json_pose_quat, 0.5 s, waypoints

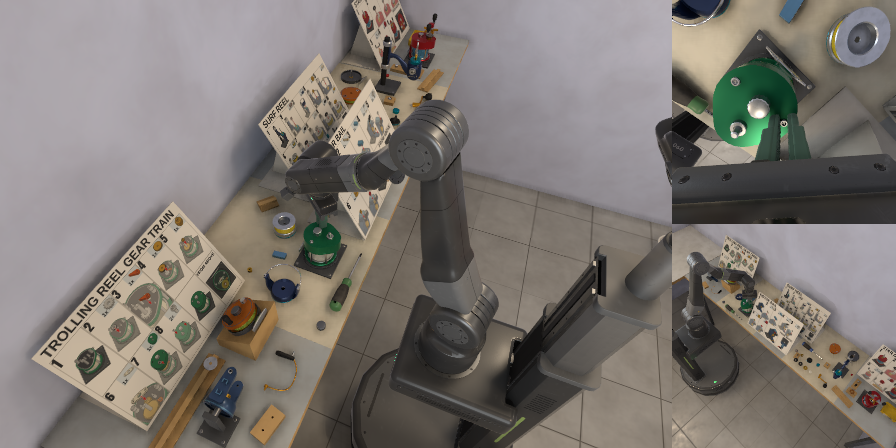R 473 -161 916, 0 0 -100, 75 -67 0, 8. Base. Camera 150 523 1822, 24 -59 -77, -92 -38 0
{"arm": {"position": [0.473, -0.161, 0.916], "rotation": [0.000, 0.913, 0.408, -0.003], "gripper": 0.008}, "base": [0.000, 0.000, 0.000]}

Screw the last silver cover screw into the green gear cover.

{"arm": {"position": [0.473, -0.160, 0.915], "rotation": [0.000, 0.913, 0.408, 0.001], "gripper": 0.023}}
